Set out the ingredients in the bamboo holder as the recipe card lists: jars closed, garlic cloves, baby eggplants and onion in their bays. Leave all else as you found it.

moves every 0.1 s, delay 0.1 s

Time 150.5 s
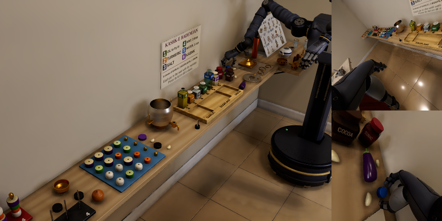C533 R626794877497597524401501488045t515517624i524577626m506577625r490540566l478539560e691686904 L702708701500600500586500550096t515512623i521394624m504394625r487393622l472396602e785704686

hold
hold
Rt500504500i500496500m500496500
Rt500505500i500495500
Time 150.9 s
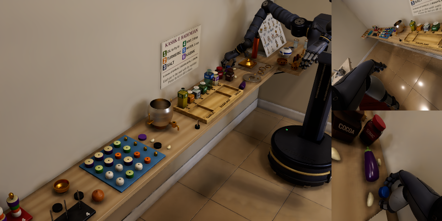C533 R626796877497597525401500488045t515517624i524577626m506577625r490540566l478539560e691688904 L703708701500600500586500550096t515512623i521394624m504394625r487393622l472396602e785704686

R501500500i500495500m500496500
Rt500504500i500495500m500496500
Rt500503500i500495500m500496500
Rt500503500i500494500m500496500
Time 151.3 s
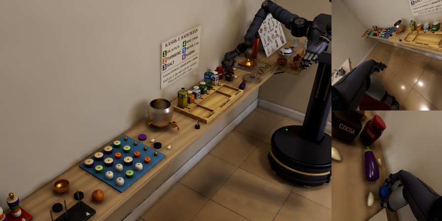C533 R626796877497597525401500488033t515522624i524570626m506572625r490540566l478539560e691688904 L703708701500600500586500550096t515512623i521394624m504394625r487393622l472396602e785704686

Rt500503500i500494500m500496500
Rt500499500i500499500m500496500
Rm500498500
Rt501510498i499494498m500497499r500500499l501500499
Rt502521495i499489497m500494497r500500497l501500497
Rt502524494i498488497m500492497
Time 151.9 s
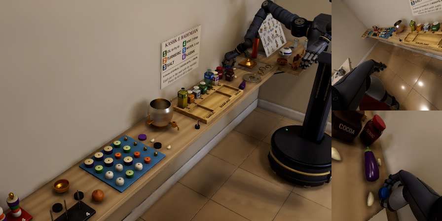C533 R626796877497597524401500488030t515522624i524567626m506567625r490540566l479539560e691688904 L702708701500600500586500550096t515512623i521394624m504394625r487393622l472396602e785704686

Ri498488497m500491497r500500497l501500497
Rt502522494i498487497m499490497r500500497l501500497
Ri498486496r500500497
Rt502523493m500490496r500500497l500500498
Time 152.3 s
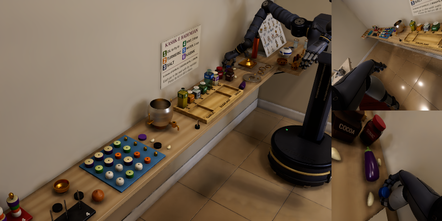C533 R626796877497597524401500488027t515525624i524566626m506567625r490540562l479539556e691688904 L703708701500600500586500550096t515512623i521394624m504394625r487393622l472396602e785704686

Rm500490496r500500497l500500498
Rt503524493l500500498
Rr500501497l500501498
R500501500t503525492i498486495
hold
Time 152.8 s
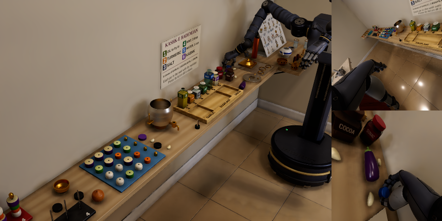C533 R626796877497597524401500488026t515525624i524566626m506567625r490540558l479540552e691688904 L703708701500600500586500550096t515512623i521394624m504394625r487393622l472396602e785704686

hold
R499491498r499501499l500501499
R498481496
R496474488
